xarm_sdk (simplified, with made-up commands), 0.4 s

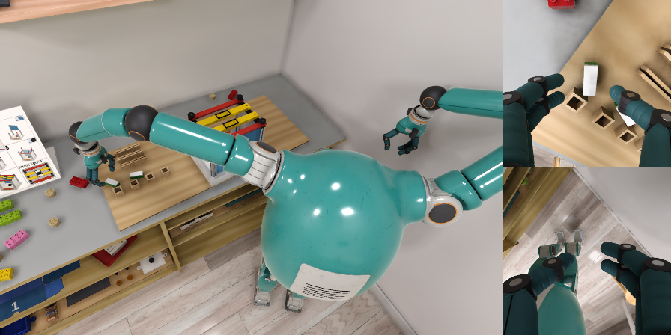R 298 -242 265, 3 1 -100, -6 -100 -1, 31, tips 0 -25 145, 12 23 147, -12 23 147. L 90 813 77, 0 1 -100, 98 -21 0, 52, tips 0 35 145, 12 -34 147, -12 -34 147. Base. Camera -464 236 1001, 61 3 -79, 15 -99 8
right.set_servo_cartesian([297.7, -241.7, 264.7, -179.2, -1.5, -3.5])
right.set_gripper_position(208)
right.move_thumb(0.0, -24.5, 145.2)
right.move_index(11.5, 23.4, 146.6)
right.move_middle(-11.5, 23.4, 146.6)
left.set_servo_cartesian([90.2, 812.8, 77.4, -179.9, -0.4, 77.8])
left.set_gripper_position(350)
left.move_thumb(0.0, 34.8, 145.1)
left.move_index(11.5, -34.1, 146.7)
left.move_middle(-11.5, -34.2, 146.5)
base.move(0.0, 0.0, 0.0)

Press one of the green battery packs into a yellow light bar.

right.set_servo_cartesian([297.8, -241.7, 265.7, -179.2, -1.4, -3.5])
right.set_gripper_position(206)
right.move_thumb(0.0, -23.8, 145.2)
right.move_index(11.5, 22.8, 146.3)
right.move_middle(-11.5, 22.9, 145.9)
left.set_servo_cartesian([95.6, 807.4, 48.5, -179.5, -0.6, 77.8])
left.set_gripper_position(235)
left.move_thumb(0.0, 27.6, 144.7)
left.move_index(11.5, -27.6, 146.2)
left.move_middle(-11.5, -27.9, 146.1)
